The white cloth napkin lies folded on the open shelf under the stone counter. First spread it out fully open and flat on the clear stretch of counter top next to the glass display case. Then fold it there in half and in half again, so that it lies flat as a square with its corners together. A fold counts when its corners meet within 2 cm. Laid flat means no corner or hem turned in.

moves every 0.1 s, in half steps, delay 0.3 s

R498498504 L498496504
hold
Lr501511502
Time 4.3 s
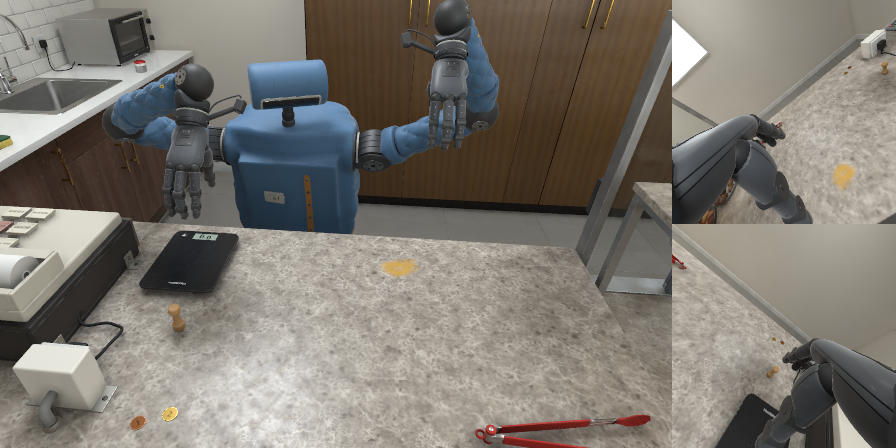C535 R430614433500600500490500400096t517487622i529606624m506607625r482607621e371598495 L549588455500600500510500600096t517513622i529394623m506393625r482393621e588598514

Lr504542495
Lr505563468
Lr503550450
Lr501523457
hold
Lr500501493
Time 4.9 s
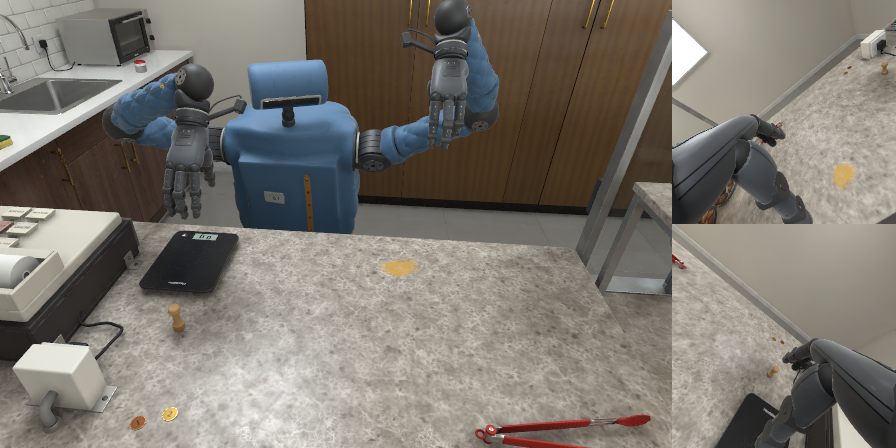C535 R430614433500600500490500400096t517487622i529606624m506607625r482607621e371598495 L549588455500600500510500600096t517513622i529394623m506393625r486438613e588598514

L497498503r500499495
L480508506502506501500t500494502i499506501m500506500
L455520512506514505500t500489502i499511501m500512500
L432534519509520509500t500488501i499511500m500512500
L418542524512526512500t500488500i499512500m500512500
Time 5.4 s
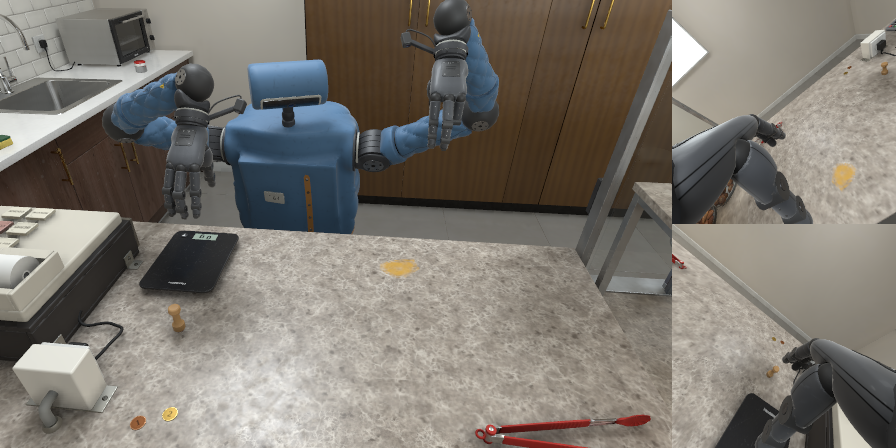C535 R430614433500600500490500400096t517487622i529606624m506607625r482607621e371598495 L548588455500600500510500599096t517513622i529394624m506393625r487460568e588598514

L416546529513528515500t500490500i499512500m500512500
L419550533512530517500t500488500i499506500m500512500e505520489
L424550535512532517500t500494500i500505500m500505500e508522493
L432550537511530518500t500496500i500504500m500504500
L442550539511530518500t500498500i500503500
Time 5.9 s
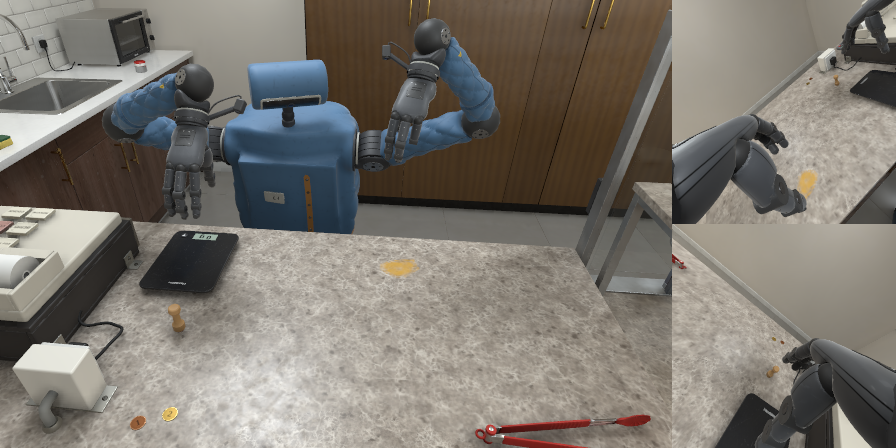C535 R430614433500600500490500400096t517487622i529606624m506607625r482607621e371598495 L528600461491599511532492594064t517495624i527414625m506413625r487460567e588602510

L452552542513530519500t500486499i499507500m500508499r500500498
L462554544512532521500t500499500i500501500m500501500r500500499
L472556546510530520500t500490499i500506500m500505499r500500499
L481558551510530520500t500505500i500498500m500497500r500500501
L491562553512530521500
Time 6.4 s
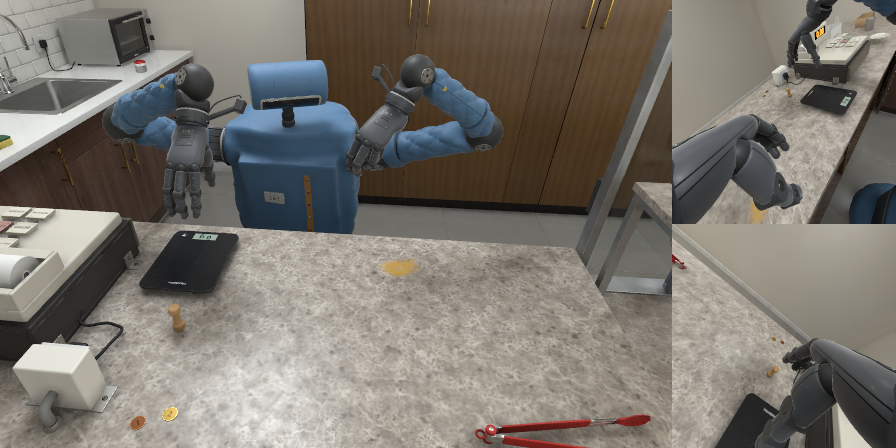C535 R430614433500600500490500400096t517487622i529606624m506607625r482607621e371598495 L512614471481595526559490580045t517483624i526421625m506422624r487460566e592610509

L503568556513528519500
L514574560513528519500
L522578561511526518500
L527580561511524514500
L532582559513522510500
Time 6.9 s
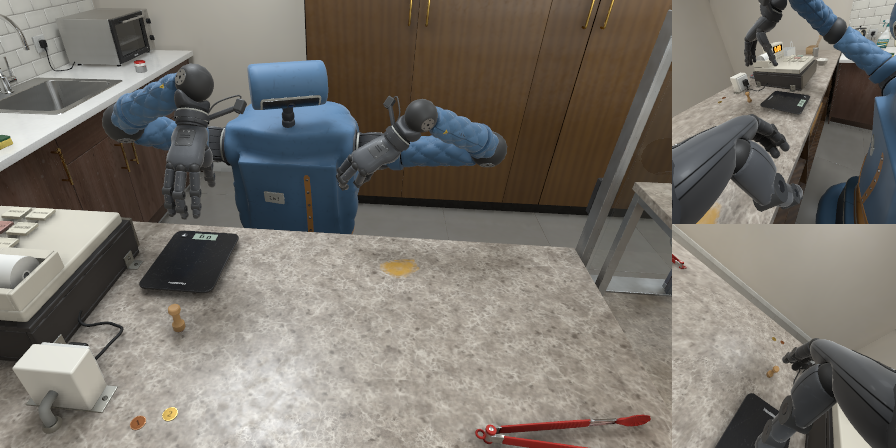C535 R430614433500600500490500400096t517487622i529606624m506607625r482607621e371598495 L509632486473586543580496559050t517486624i527420625m506419624r487460566e599624515

L534584555512520508500
L533586553511518505500
L531586552510516502500
Re501502498 L528586548510514502500e503522546
L527588548509512500500e501518536
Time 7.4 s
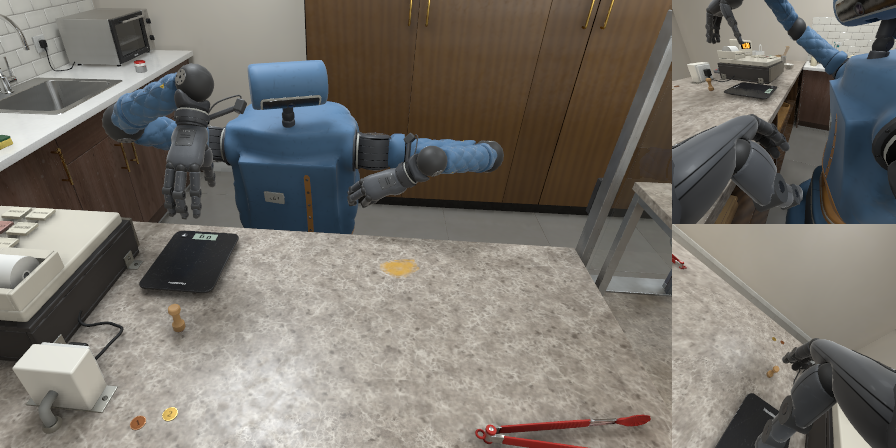C535 R430614433500600500490500400096t517487622i529606624m506607625r482607621e371598494 L518655502473577558591501541051t517487624i527419625m506419624r487460566e606638533

L523590546506512496500e500510524
L517594545507514494500e503504512
L510594544505512494500
L502594543503512493500
L493594543501512494500
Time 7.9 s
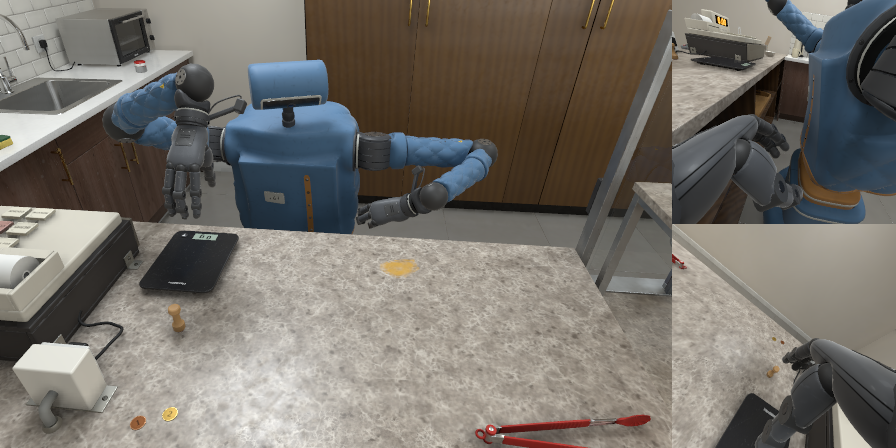C535 R430614433500600500490500400096t517487622i529606624m506607625r482607621e371598494 L525677514480572567595499530051t517487624i527419625m506419624r487460566e606643547

L483596543499512493500
R497498501 L471592539497512492500
L457588535495512491500
L446582532493510492500
L434574529489510495500
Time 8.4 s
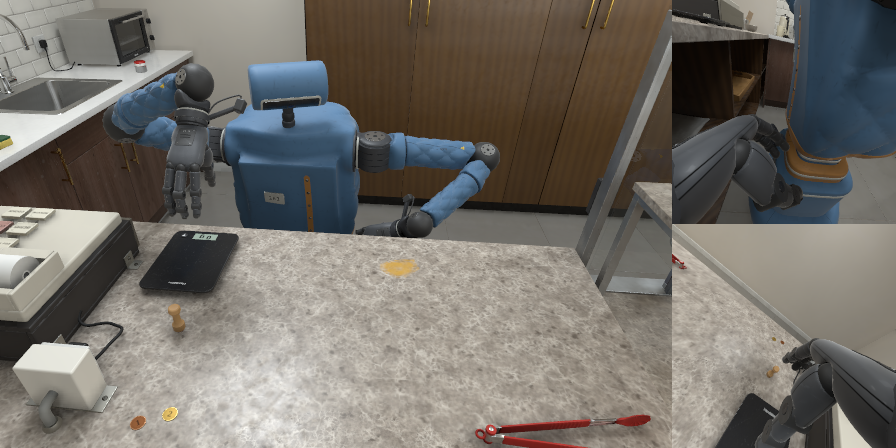C535 R430614433500600500490500400096t517487622i529606624m506607625r482607621e371598494 L524707527493570571598492518051t517487624i527419625m506419624r487460566e606643541

L425562525486510496500
L417552521486510496500
L429536516487508499500
L452520509491504500500
L476508504494502499500
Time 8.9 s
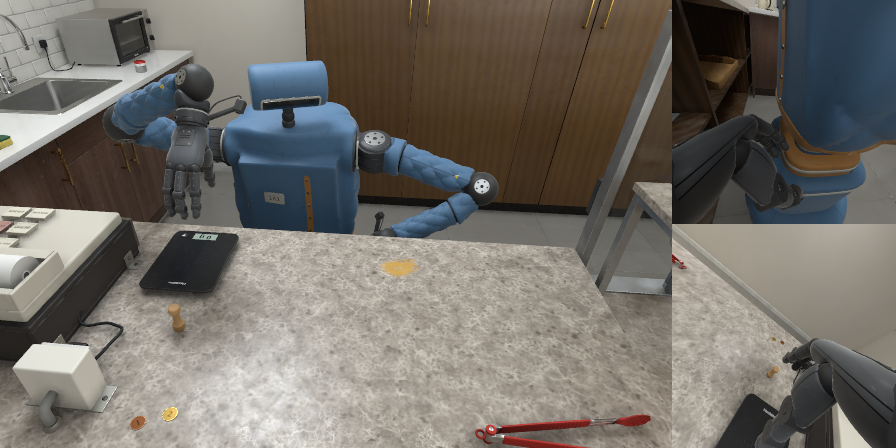C535 R430614433500600500490500400096t517487622i529606624m506607625r482607621e371598494 L508728534505575566599487507051t517487624i527419625m506419624r487460566e598652511

hold
hold
L500498500
hold
hold
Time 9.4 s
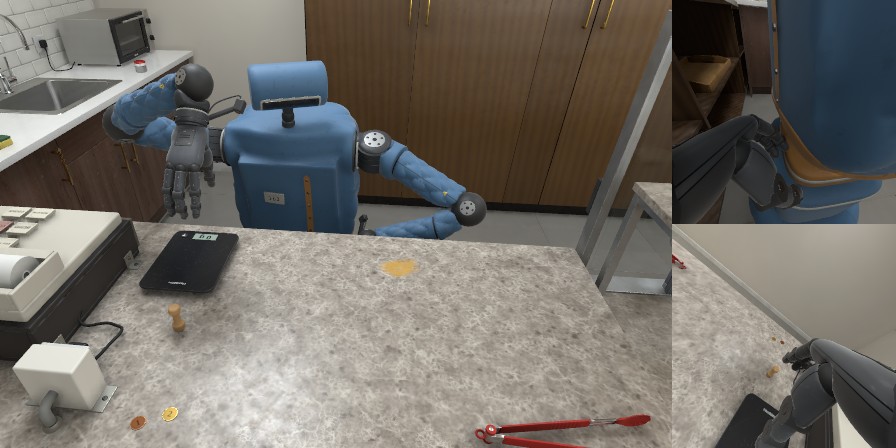C535 R430614433500600500490500400096t517487622i529606624m506607625r482607621e371598494 L499733536508579561599487504051t517487624i527419625m506419624r487460566e588661498

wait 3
L496500498498500499500
L493508490494502499500e493508497
L489518477490504498500e485516493
L480528462484506497500e477522483
L470534446478504496500e469530477
L459538432471502496500e463536476
